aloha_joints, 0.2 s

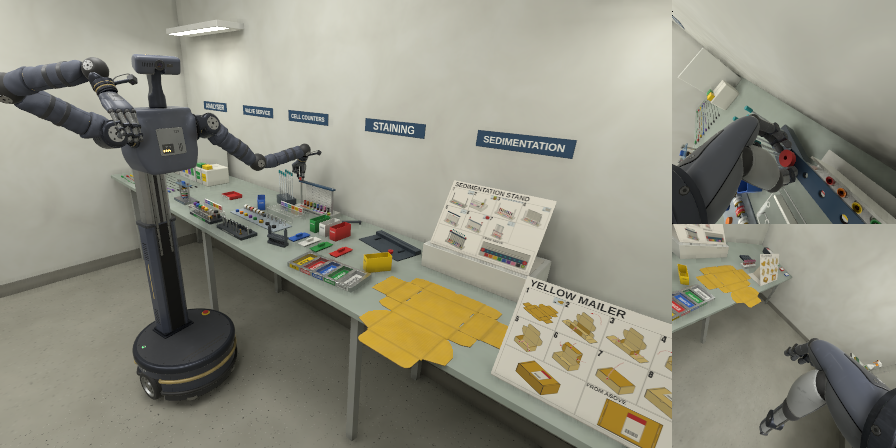R joints 9 120 20 118 109 -69 37, 425 -331 600, 0 0 -100, 100 0 0, 96, tips 15 -12 123, 21 106 124, 4 106 125, -13 107 122, -28 104 102. L joints 18 45 65 53 -36 -91 73, 155 831 202, 0 0 -100, 87 -50 0, 28, tips 15 -25 125, 24 -69 126, 6 -69 125, -10 -40 66, -22 -39 60. Torso joints 882. Base. Camera 1650 -938 777, -53 77 -36, 82 57 2
[0.320, 0.787, 1.140, 0.929, -0.632, -1.596, 1.271, 0.30, 0.015, -0.025, 0.125, 0.024, -0.069, 0.126, 0.006, -0.069, 0.125, -0.010, -0.040, 0.066, -0.022, -0.039, 0.060, 0.153, 2.091, 0.356, 2.066, 1.901, -1.199, 0.651, 1.00, 0.015, -0.012, 0.123, 0.021, 0.106, 0.124, 0.004, 0.106, 0.125, -0.013, 0.107, 0.122, -0.028, 0.104, 0.102, 0.882, 0.000, 0.000, 0.000]

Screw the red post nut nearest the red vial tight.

[0.324, 0.790, 1.137, 0.919, -0.632, -1.591, 1.276, 0.30, 0.016, -0.025, 0.125, 0.024, -0.068, 0.126, 0.006, -0.068, 0.125, -0.010, -0.040, 0.066, -0.021, -0.039, 0.060, 0.152, 2.092, 0.357, 2.066, 1.901, -1.198, 0.651, 1.00, 0.015, -0.012, 0.123, 0.021, 0.106, 0.124, 0.004, 0.106, 0.125, -0.013, 0.107, 0.122, -0.028, 0.104, 0.102, 0.882, 0.000, 0.000, 0.000]
